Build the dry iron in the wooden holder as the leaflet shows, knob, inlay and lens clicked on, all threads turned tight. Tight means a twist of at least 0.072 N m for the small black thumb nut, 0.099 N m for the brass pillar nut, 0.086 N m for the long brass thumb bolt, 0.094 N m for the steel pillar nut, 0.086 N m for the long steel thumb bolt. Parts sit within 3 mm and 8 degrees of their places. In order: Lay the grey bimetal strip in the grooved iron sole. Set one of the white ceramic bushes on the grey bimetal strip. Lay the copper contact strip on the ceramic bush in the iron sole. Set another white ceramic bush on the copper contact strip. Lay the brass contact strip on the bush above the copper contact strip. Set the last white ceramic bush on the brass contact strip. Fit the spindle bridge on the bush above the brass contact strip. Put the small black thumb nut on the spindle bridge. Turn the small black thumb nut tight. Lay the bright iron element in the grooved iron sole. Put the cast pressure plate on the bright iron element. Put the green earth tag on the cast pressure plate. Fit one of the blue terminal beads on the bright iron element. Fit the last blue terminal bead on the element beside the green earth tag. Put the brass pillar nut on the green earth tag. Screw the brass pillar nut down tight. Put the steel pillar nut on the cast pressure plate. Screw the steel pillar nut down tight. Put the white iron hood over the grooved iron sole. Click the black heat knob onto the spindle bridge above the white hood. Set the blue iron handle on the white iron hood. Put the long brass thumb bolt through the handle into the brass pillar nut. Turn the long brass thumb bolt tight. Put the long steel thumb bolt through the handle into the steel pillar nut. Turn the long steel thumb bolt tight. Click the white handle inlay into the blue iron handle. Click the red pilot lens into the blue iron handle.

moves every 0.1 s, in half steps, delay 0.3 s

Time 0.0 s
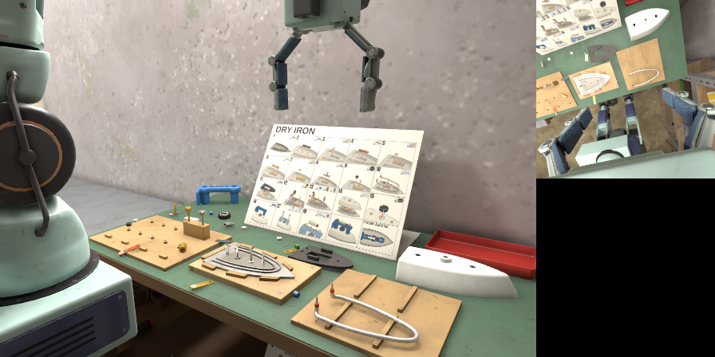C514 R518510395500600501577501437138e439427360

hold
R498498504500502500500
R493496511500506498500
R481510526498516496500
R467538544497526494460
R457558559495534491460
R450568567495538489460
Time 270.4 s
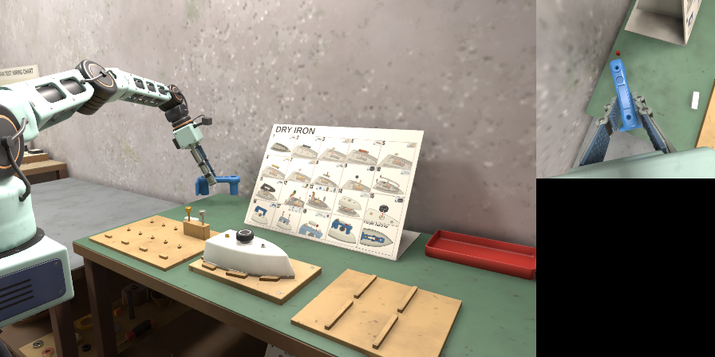C514 R451568545541591499496500400026e399496462

R523434402498516502500
R523434402496516502500
R525432402498516500500
R525432402498518500500
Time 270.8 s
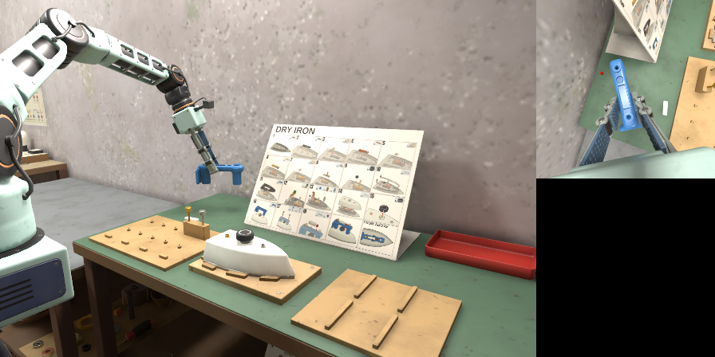C514 R456555526540592496486502401026e391471452

R526436400498518500500e492446449
R528454399498518500500e492452449
R528476395498518500500e498458451
R529504391496518500500e499466458
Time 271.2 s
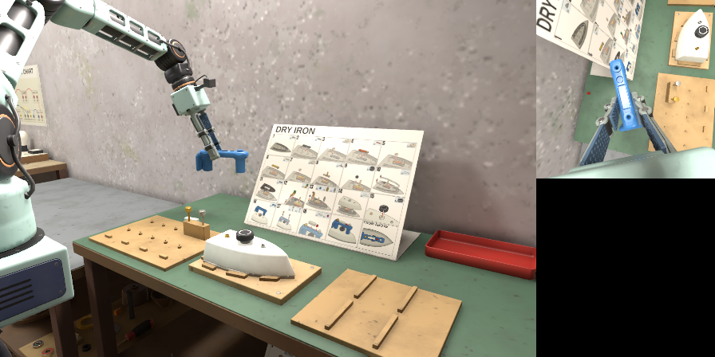C514 R461540504539592491475502403026e388454439

R527528390496518500500e500474466
R527538390498518500500e501480472
R529540389498518500500e505484476
R528540393498518498500
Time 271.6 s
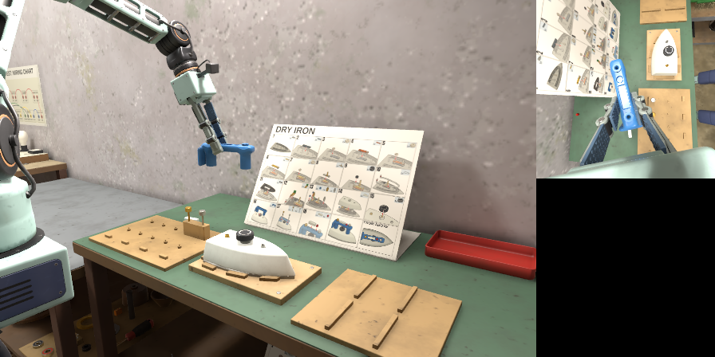C514 R467534484537592487464501407026e387444427

R526540394498518498500
R524540394498518498500
R524542400498516498500
R519552426498512500500
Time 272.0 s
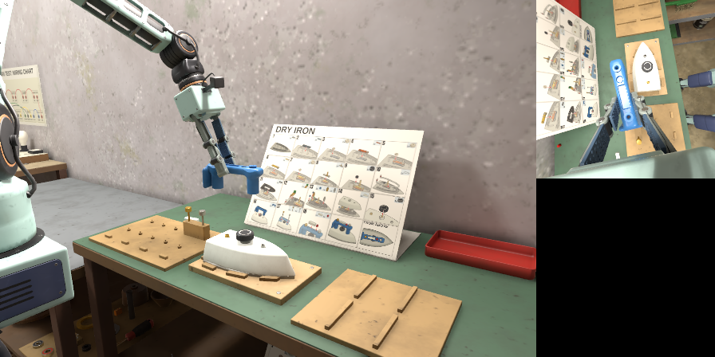C514 R474544457535592480450500413026e388440422

R511558453498508500500
R506546479
R501522494
R498508500
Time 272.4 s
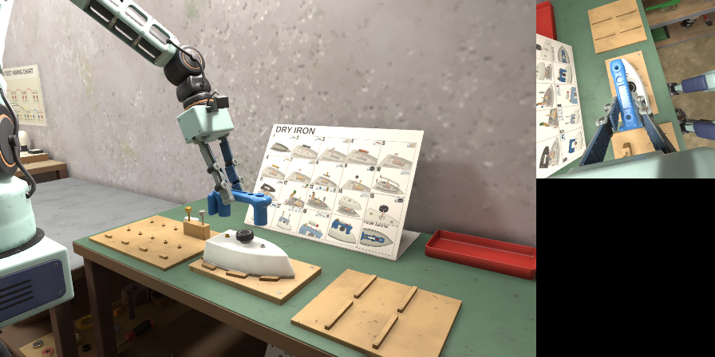C514 R478554436533591476440500420026e391440421

hold
hold
hold
hold
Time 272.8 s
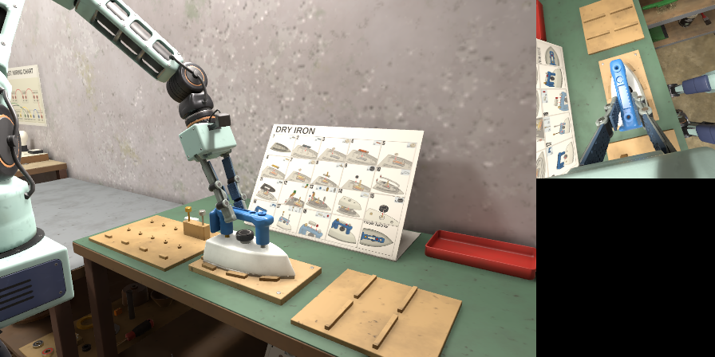C514 R479561433533591474439500421026e393442425

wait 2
R502500500
R502500498
R502504498
R500506500
R500506500
hold
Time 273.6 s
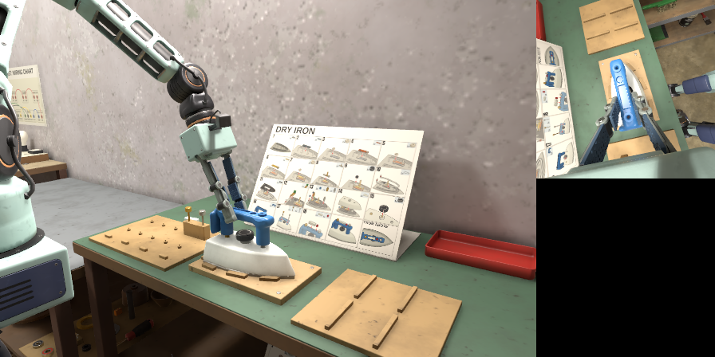C514 R480561433533591474439500421026e393442425

R500506500
hold
hold
R500500500
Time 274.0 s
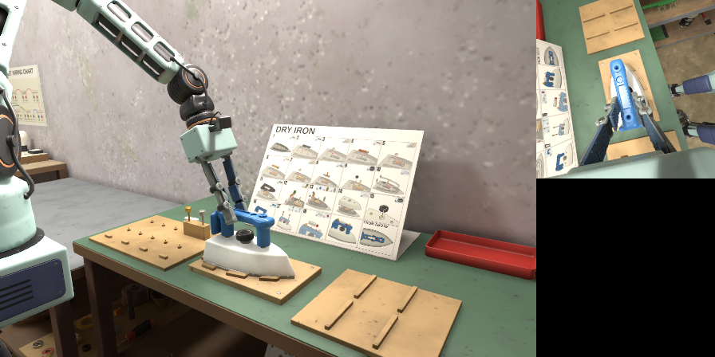C514 R480562433533591474439500421026e393443426

R500494500
hold
hold
R500498500
hold
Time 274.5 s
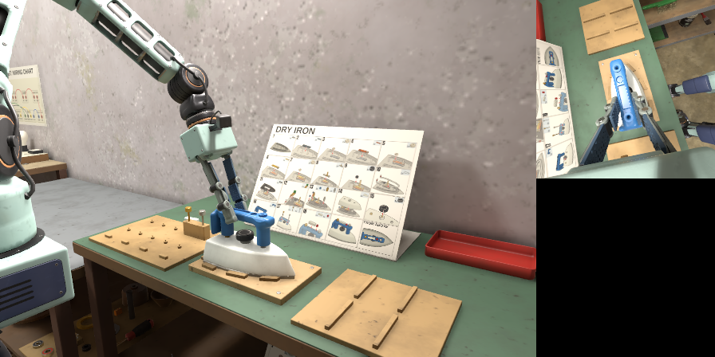C514 R480561433533591475439500421026e393442425

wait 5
R498502500
R498504500
R498506500
R500506500
R500504500
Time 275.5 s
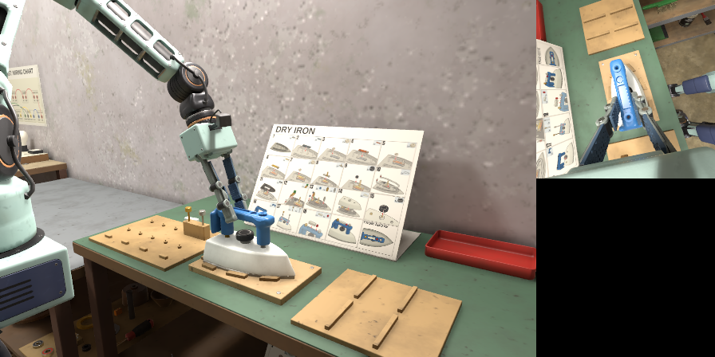C514 R480561433533591474439500421026e393442425

R500502502
hold
R500500500
hold
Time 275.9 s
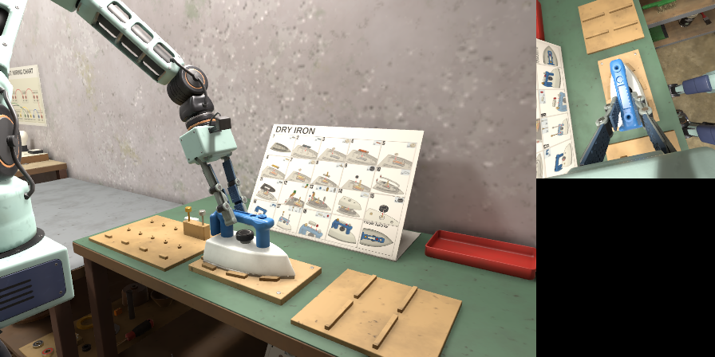C514 R479562433533591474439500421026e393443426

R500500500
hold
R500502500
R500504500
R500504500
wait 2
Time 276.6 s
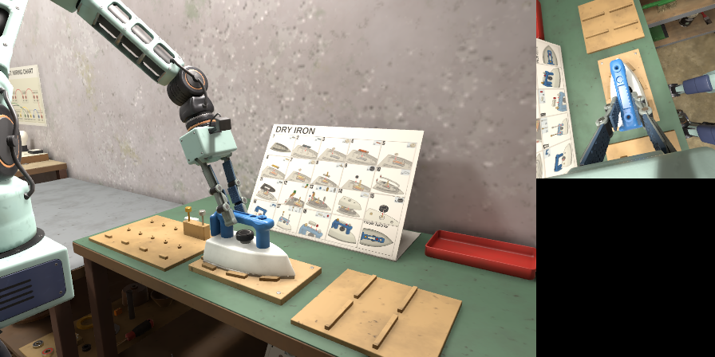C514 R479563433533591475439500421026e394443426

R500502500500500500510
R500502500500500500508
hold
hold
R500486500
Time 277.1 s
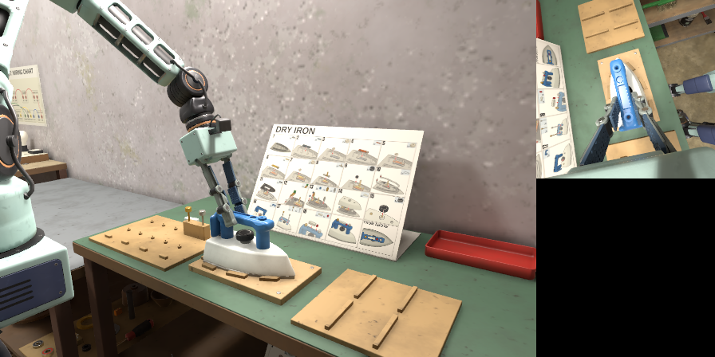C514 R479563433533591475439500421027e394443426

R498460500500498500500
R493450507500488504500
R486464517495474511500
R476482530490458519495
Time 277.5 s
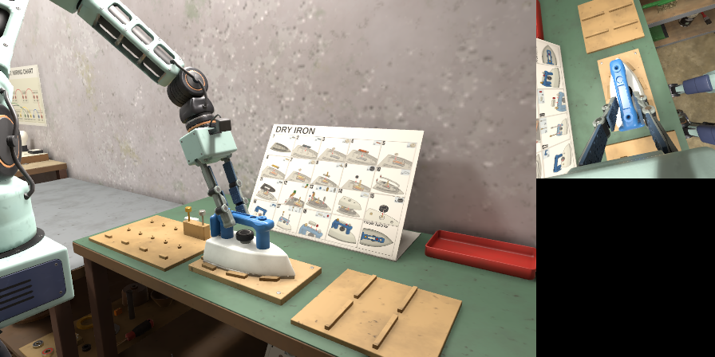C514 R479562433533591474439500421034e393443426

R467494542485440524500
R462498548485428528500
R460502550489426529500
R458502550491422527500
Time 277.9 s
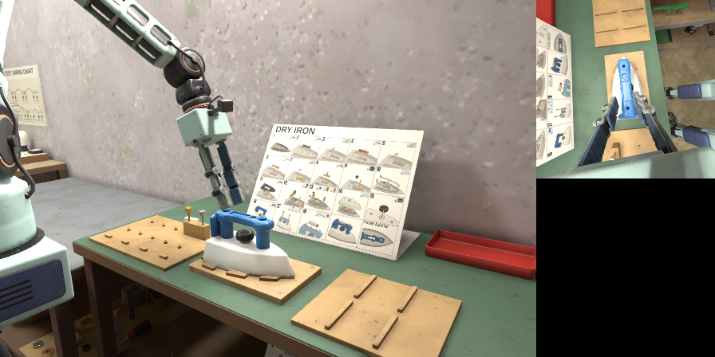C514 R477555436531592477451495413034e394437417

R458500550491422525500
R460500550493422525500
R460500552495420524500
R458500552497420522500
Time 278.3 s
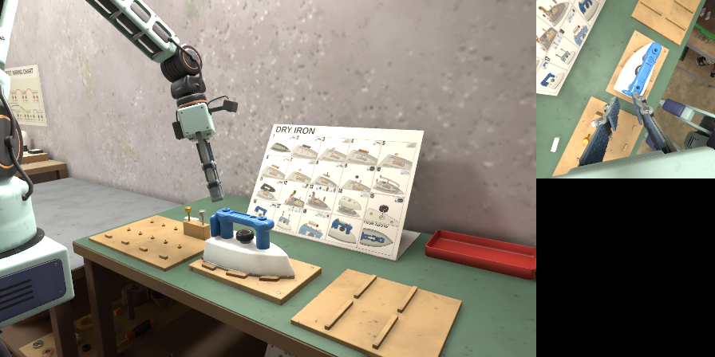C514 R467554448522596483514480403029e399435412

R458500550499420522500
R460500550502420520500
R460500550502420518500
R460504548504424515500
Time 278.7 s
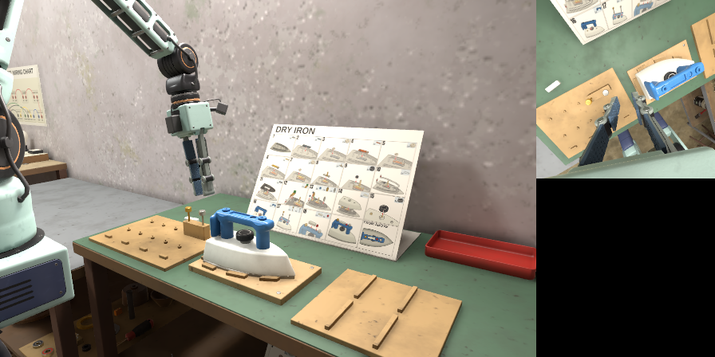C514 R458554459514599490570483430029e403434411

R465512542507432513500
R474526529505448509500
R486546517503470506500e509514529
R493546507502486502500
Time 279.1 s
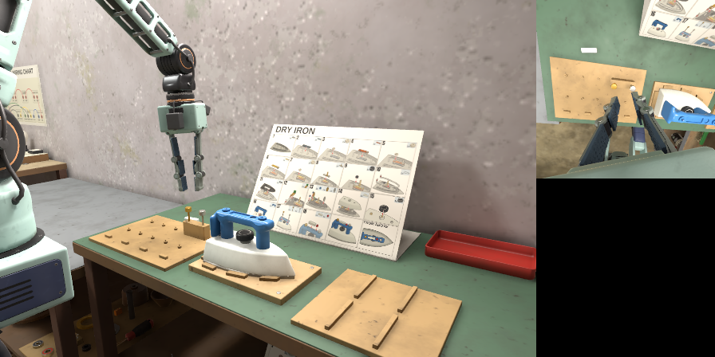C514 R449554470504600497598495483029e406435412

R498524504
R500504500502500500500
hold
hold
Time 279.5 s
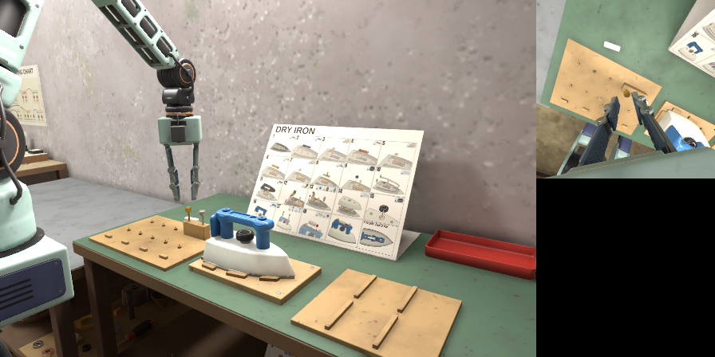C514 R445562474500600500600500509029e408438417

hold
hold
hold
R502500500498484500500
R504504502498470498500
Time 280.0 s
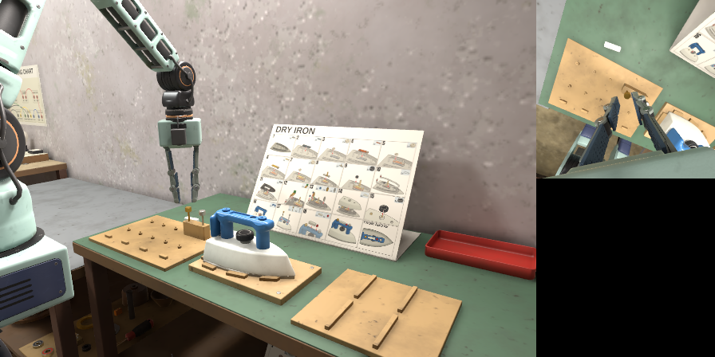C514 R445563474500600500600500509029e409438417

R506520503500472498500
R504532500500480498500
R502526500500490500500
R500516500
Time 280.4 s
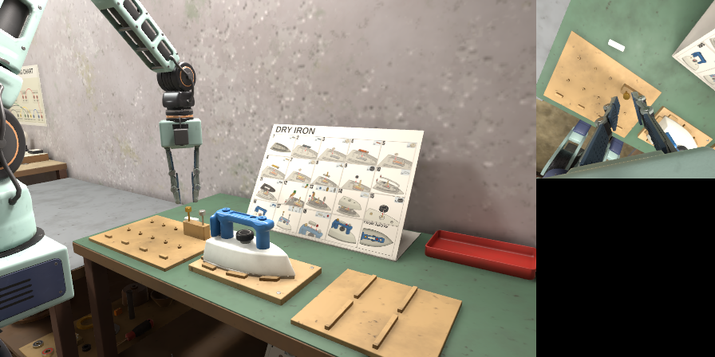C514 R446564475501600500597499523029e409438417

R500506500500500500500
hold
hold
R500500498500500500471
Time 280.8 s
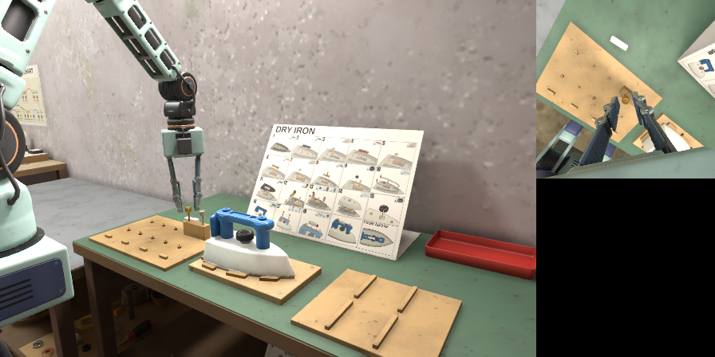C514 R446569475501600500596499530029e411440420

hold
R500500500
hold
hold
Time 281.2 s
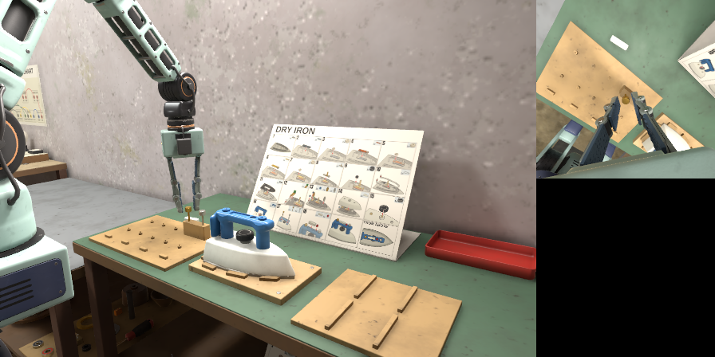C514 R446569474501600500595499530023e411440420

hold
hold
hold
R500484500
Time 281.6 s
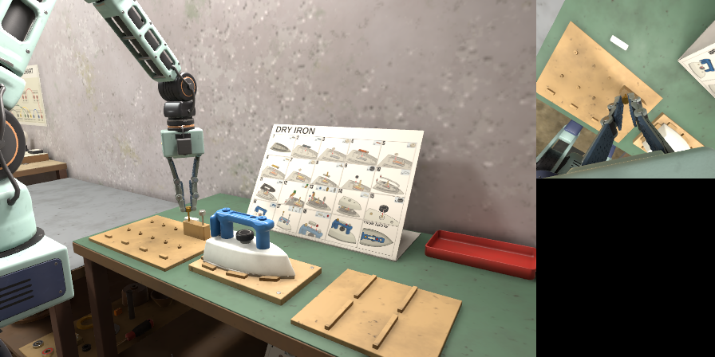C514 R446569475501600500595499530013e411440420

R502468500502500502500
R502452498504500504500
R502444496504498504500
R505434493502492502500
R512434483500482500500
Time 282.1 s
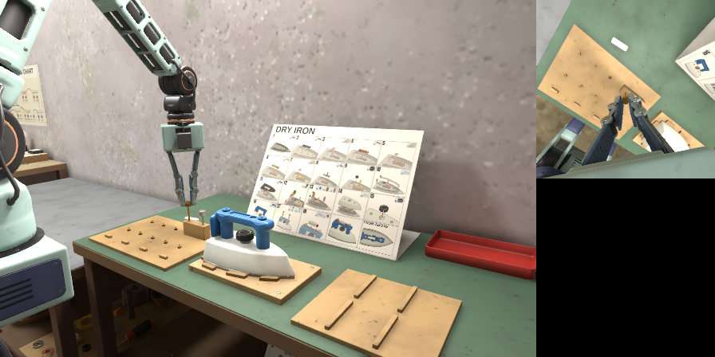C514 R446564474500600501595500530013e411439418

R528446463498462500500
R543458443498440500500
R555464428498424500500
R560462420498416500500
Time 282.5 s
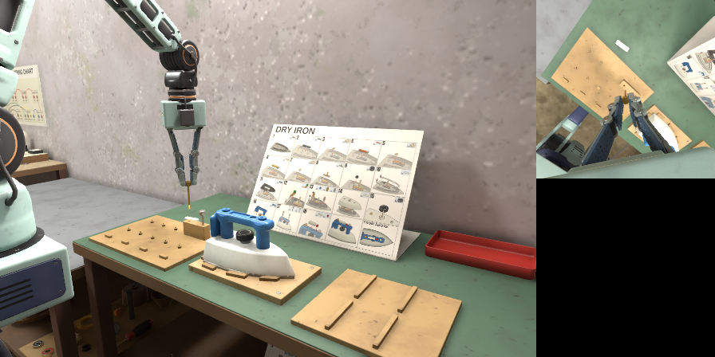C514 R449550472499600502592500540013e410434409

R562458419498412500500
R560460420498414500500
R557462422498416500500
R552470430500424500500
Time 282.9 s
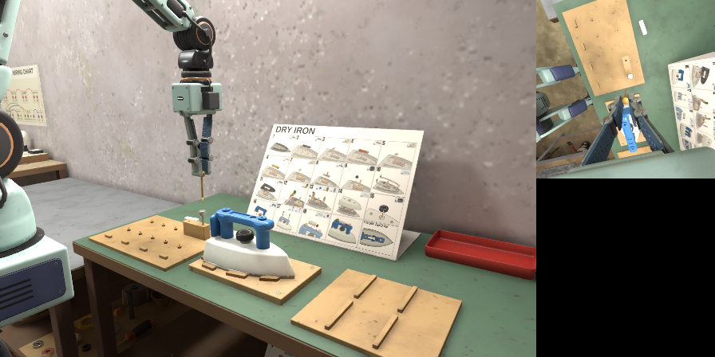C514 R461542456498600501554500584013e411430398

R538498448500444500500
R524528469498464500500
R512532487
R504518498
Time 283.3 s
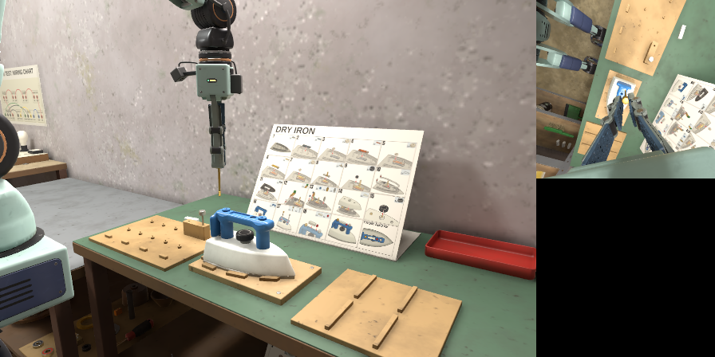C514 R473534440498600501498499600013e412428389

R500506500
hold
R500500500500498500500
hold
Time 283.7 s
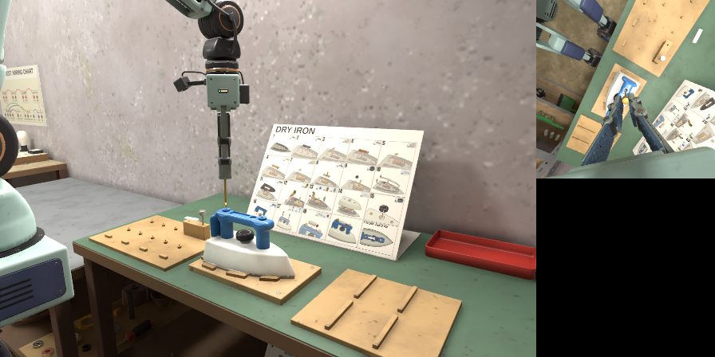C514 R475540437498600499487500599013e414429391

hold
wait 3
R498502502502500498500
hold
R498504502502500498500
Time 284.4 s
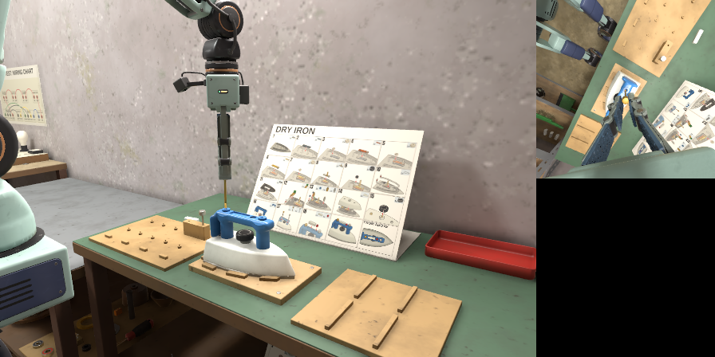C514 R475540437498600499487500599013e414429391

R498506502
R500506500
R500506500
hold
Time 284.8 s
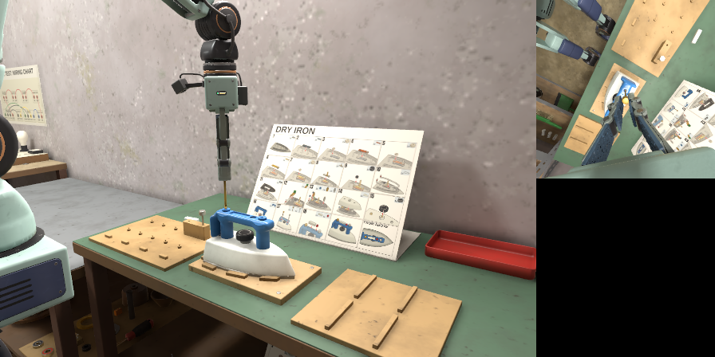C514 R475541437499600501487499599013e414429390

hold
hold
R500504500
R500510500
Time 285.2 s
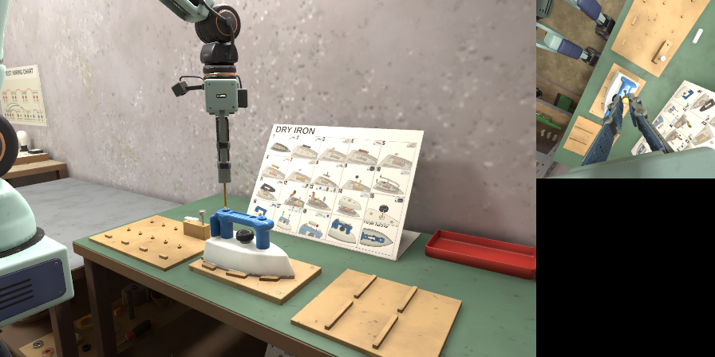C514 R475542437499600501487499599013e414429390

R500518500
R500524500
R500528500
R500530500
R500532500
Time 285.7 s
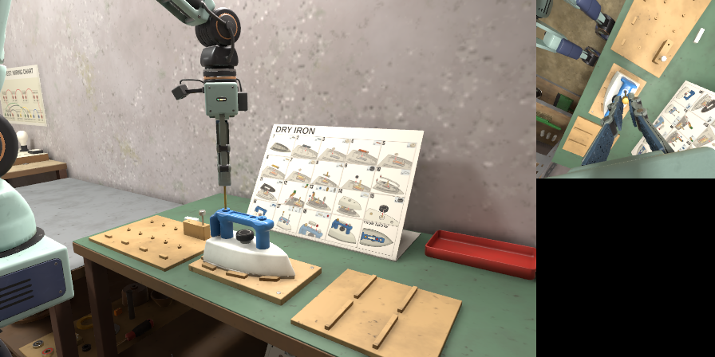C514 R475544437499600501487499599013e415429391

R500530500
R500524500
R500520500e503504512
R500514500
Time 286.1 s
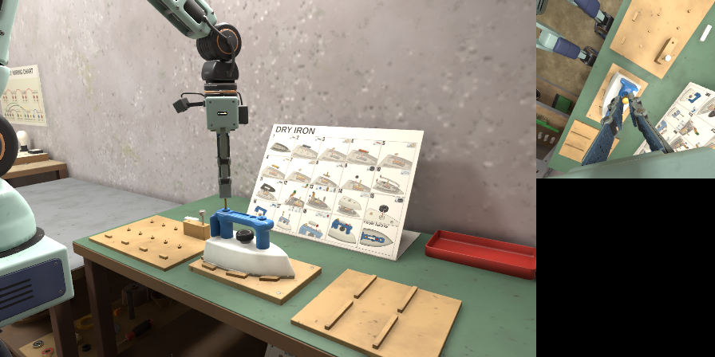C514 R475550437499600501487499599013e417431394

R500508500
hold
hold
R500502502500534500500
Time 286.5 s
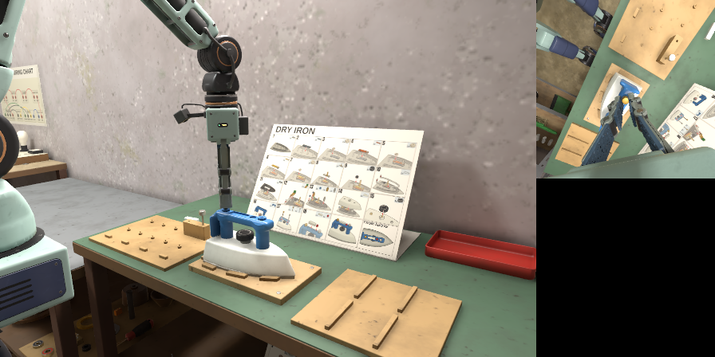C514 R475555437499600501487499599013e419432396

R500502502500570500500
R500502502500592500500
R500502500500604500500
R500502500500610500500
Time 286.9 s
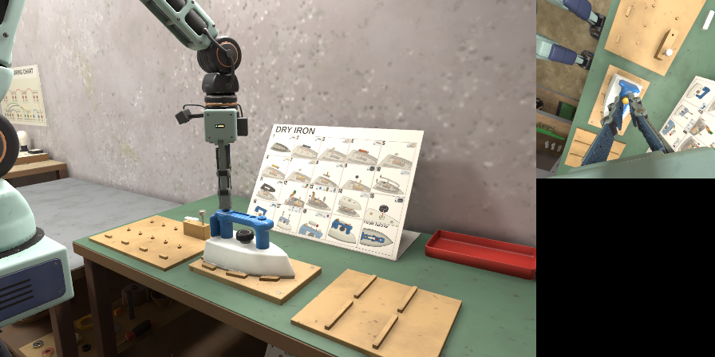C514 R474555437499600501505499600013e418432396

R500502502500610500500
R500502502500612500500
R500502502500610500500e488504519
R500502502500608500500
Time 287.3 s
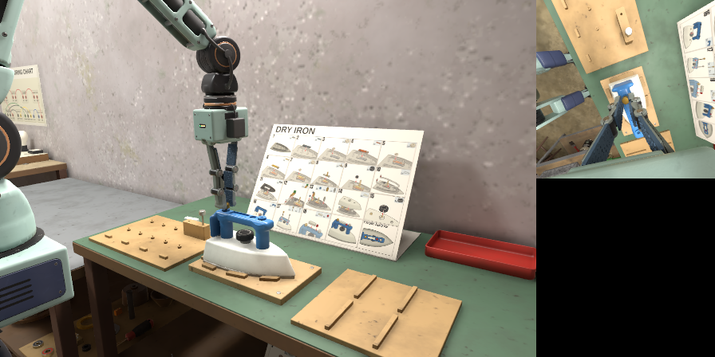C514 R474555437500600501574499567013e417432398

R500502502500610500500
R500502502500610500500
R500502502500610500500
R500502502500610500500
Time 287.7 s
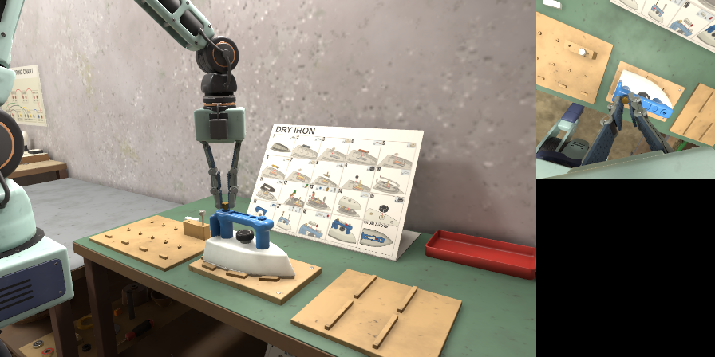C514 R474555437500600501599500490013e414432401

R500502502500612500500
R500502502502610500500e485506524
R500502502502608500500
R500502502500610500500
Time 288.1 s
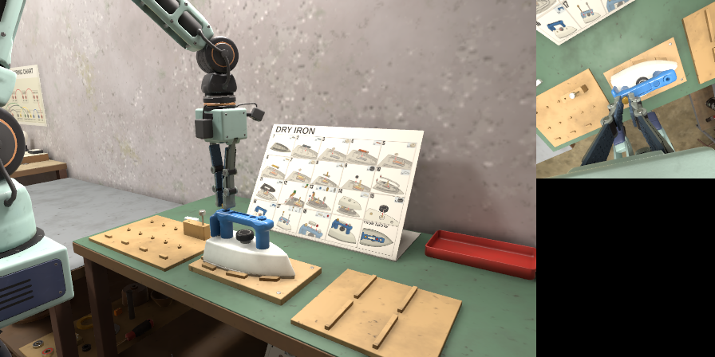C514 R474555437500600500558500419013e412433404

R500502502500610500500
R500502502500610500500
R500502502500610500500
R500502502500610500500e478518538
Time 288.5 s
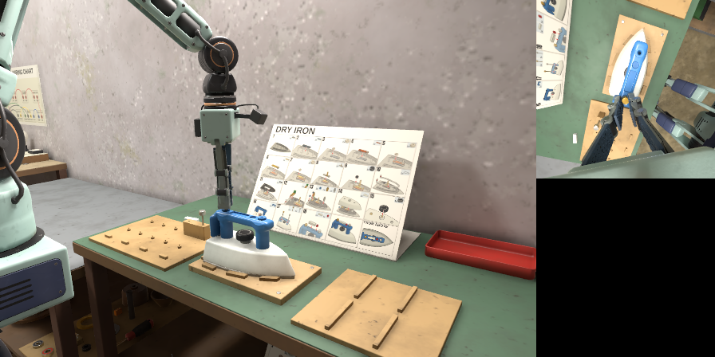C514 R474555437500600500479500402013e409434409

R500502502500610500500
R500502502500610500500
R500502502500608500500
R500502502500596500500
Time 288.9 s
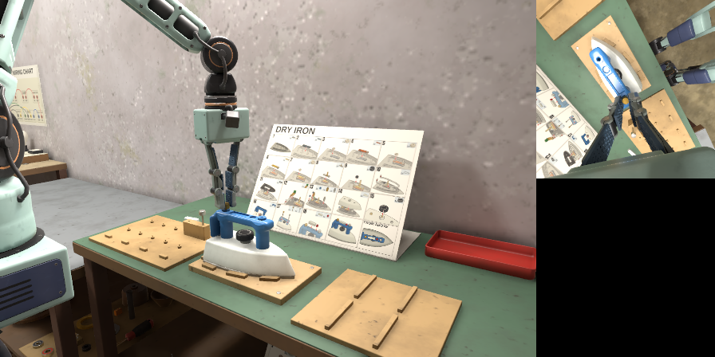C514 R475555437499600500413500451013e405437416

R500502502500580500500
R500502502500548500500
hold
R500502502500502500500
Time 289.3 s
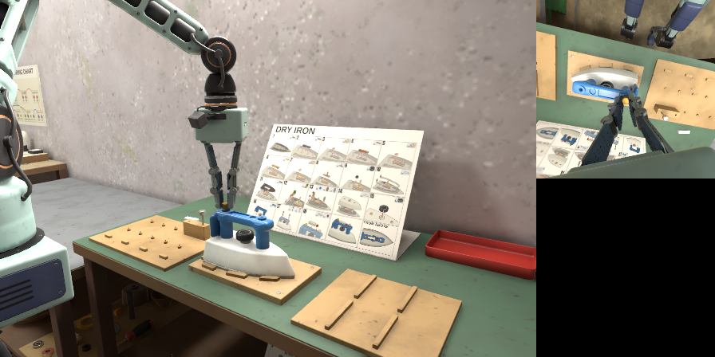C514 R475555437499600501403499525013e401441423

hold
R500502502500500500510
R500502502500498500508
hold
hold
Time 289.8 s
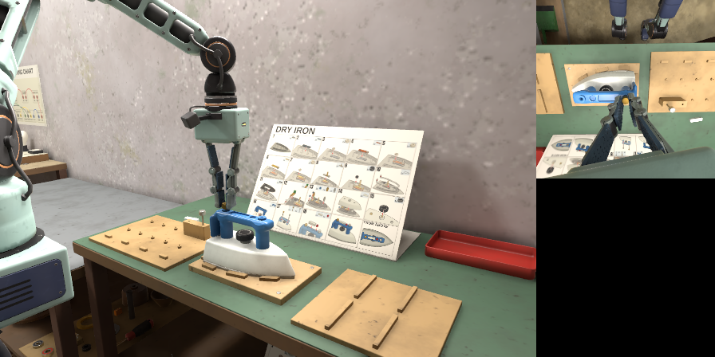C514 R475555437499600501408499539013e399443426

R500500498500494500500
R500500500500466500500
R500500500500432500500
R500498500500406500500e516478466
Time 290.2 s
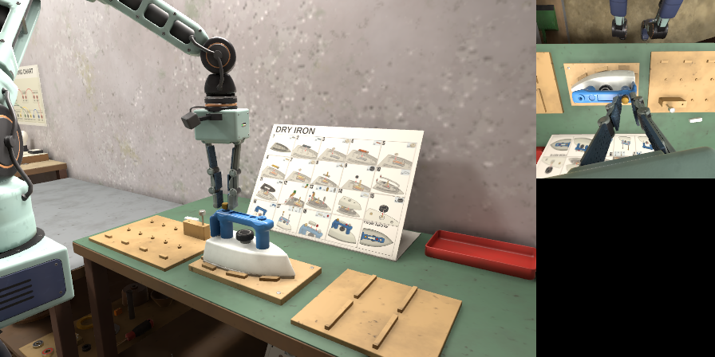C514 R475556437499600501408499538021e399443426

R500498500500392500500
R500498500500390500500
R500500498500388500500
R500500500500386500500
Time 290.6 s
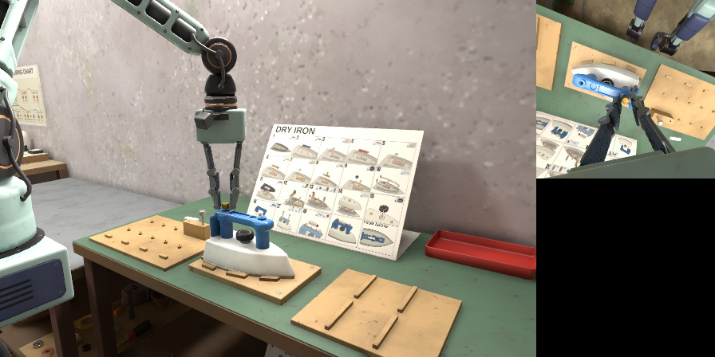C514 R475556437499600500400499493021e402440421

R500500500502386500500
R500498500500388500500e515490476
R500500500500388500500
R500500502500388500500
